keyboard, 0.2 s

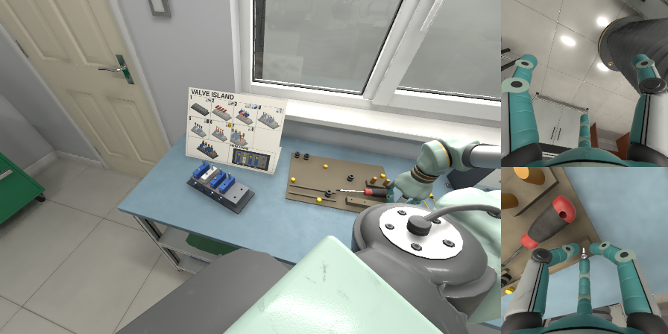R 500 577 378, 0 100 0, 28 0 -96, 19, tips 0 -17 146, 15 9 147, -15 9 146. L -437 294 -55, 0 100 0, 79 0 61, 142, tips 0 82 147, 71 -41 147, -71 -41 147. Base. Head -38 46. Camera 1391, 0 72 70, 100 0 0

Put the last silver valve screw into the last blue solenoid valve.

R> d2 w1 x9 thumb 0 4 0 index -4 -2 0 middle 3 -2 0
